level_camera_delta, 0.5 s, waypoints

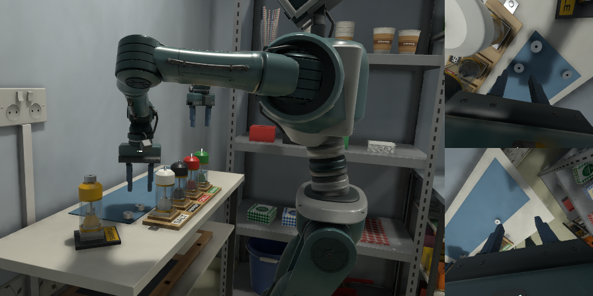R -81 163 1431, 0 100 0, 72 0 69, 65. L -217 295 967, 0 100 0, -99 0 -16, 42. Base. Camera 369, 1 18 98, 100 -5 0

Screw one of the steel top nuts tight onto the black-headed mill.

R500500500 L500540499500482500500 B500500500
